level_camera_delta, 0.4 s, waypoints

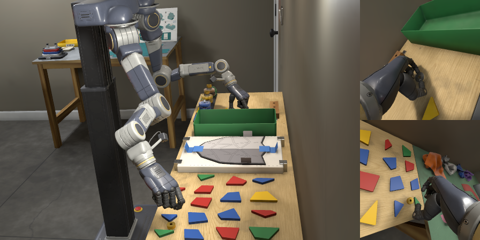R -92 702 1068, 0 100 0, 73 0 -69, 24, tips 16 20 106, 17 74 108, 6 44 74, -10 40 66, -22 39 60. L 214 765 1914, -6 100 -6, -72 0 69, 13, tips 18 -27 107, 18 -66 108, 6 -44 64, -10 -41 58, -22 -40 52. Base. Camera 775, -3 38 93, 100 8 0

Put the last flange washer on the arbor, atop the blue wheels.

R500499501500500500501t500500501i500500500m500500500l500500500 L449451496500500500487t500497499i501504499m500499499r500499499l500500500 B500500500
